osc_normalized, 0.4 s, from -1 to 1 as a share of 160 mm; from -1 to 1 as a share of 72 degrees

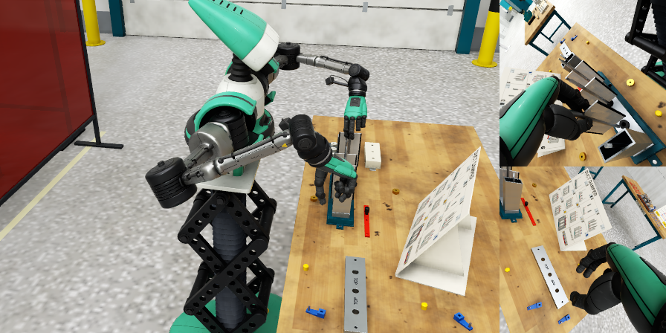R 310 -430 353, -2 0 -100, 82 58 -1, 32, tips 15 23 124, 24 71 125, 6 70 125, -10 40 66, -22 39 60. L 367 206 220, 7 -2 -100, 11 99 -1, 2, tips 15 -36 125, 24 -54 125, 6 -52 125, -10 -42 57, -22 -42 52. Base. Camera 289 -1487 1012, -14 86 -49, 99 16 0

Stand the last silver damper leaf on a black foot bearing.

[0.000, 0.000, 0.000, 0.000, 0.000, 0.000, 0.33, 0.000, 0.000, 0.000, 0.000, 0.000, 0.000, 0.000, 0.000, 0.000, 0.000, 0.000, 0.000, 0.000, 0.000, 0.000, -0.045, 0.002, -0.027, 0.000, 0.000, -0.012, 1.00, 0.000, 0.000, 0.000, 0.000, 0.000, 0.000, 0.000, 0.000, 0.000, 0.000, 0.000, 0.000, 0.000, 0.000, 0.000, 0.000, 0.000, 0.000]
